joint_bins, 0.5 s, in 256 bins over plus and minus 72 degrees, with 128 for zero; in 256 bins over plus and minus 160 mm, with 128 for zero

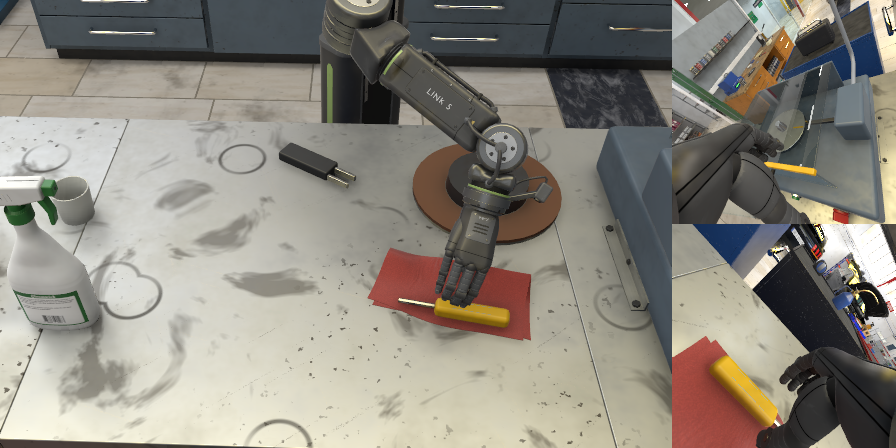R joints 61 47 -78 56 38 -68 76, 590 -497 64, -15 -11 -98, 56 -83 1, 53, tips 12 7 105, 18 72 105, 3 72 105, -11 73 102, -23 74 92. L joints 123 11 -110 87 87 -69 77, 569 -30 398, 0 0 -100, -100 0 0, 81, tips 13 10 103, 18 -89 104, 3 -90 105, -11 -90 102, -24 -88 86. Torso joints 867. Camera 939 -1079 827, -52 49 -70, 68 73 0

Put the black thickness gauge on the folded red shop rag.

114 162 128 188 125 113 164 182 128 128 128 128 128 128 128 128 128 128 128 128 128 130 127 128 128 128 128 128 128 128 255 128 128 128 128 128 128 128 128 128 128 128 128 128 128 128 128
